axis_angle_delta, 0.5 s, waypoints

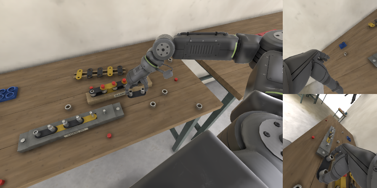R 419 -214 110, 0 -1 -100, 33 94 -1, 43, tips 12 1 105, 13 75 105, 6 38 52, -9 35 47, -18 34 43. L 476 400 302, 0 0 -100, -100 0 0, 81, tips 13 10 103, 18 -89 104, 3 -90 105, -11 -90 102, -24 -88 86. Base. Head -33 51. Camera 116 -41 527, 52 -34 -78, -54 -84 0

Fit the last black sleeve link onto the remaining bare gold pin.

right position: 3.2 14.8 -0.9; rotation: 0.05 -0.01 1.00 8.7; gripper: 2.7; thumb: 0.1 1.0 0.0; index: 0.0 -1.0 0.1; middle: 0.0 0.0 0.0; ring: 0.0 0.0 0.0; little: 0.0 0.1 0.0
left position: 0.0 0.1 0.0; rotation: -0.98 -0.03 -0.18 0.1
base: 0.0 0.0 0.0
